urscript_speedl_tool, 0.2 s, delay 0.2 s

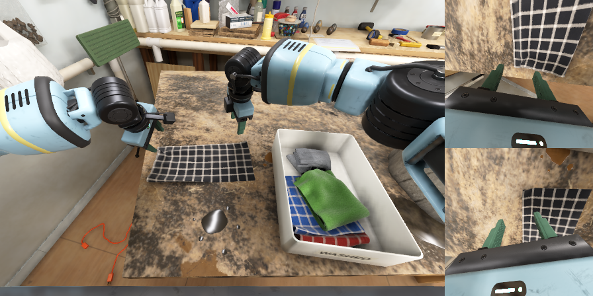R 51 367 460, 0 98 20, 26 20 -94, 62. L -211 370 385, 1 91 42, -21 42 -89, 62. Base. Head 0 47. Camera 481, 0 73 68, 100 0 0

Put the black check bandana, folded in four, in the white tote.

speedl(in_tool([-0.040, -0.007, -0.002, -0.04, -0.01, -0.47]), a=5) # right
rq_move(112) # right
speedl(in_tool([0.045, 0.024, -0.017, 0.10, 0.01, -0.68]), a=5) # left
rq_move(112) # left
set_base([0.000, 0.000, 0.00])
set_head([0.00, 0.00])
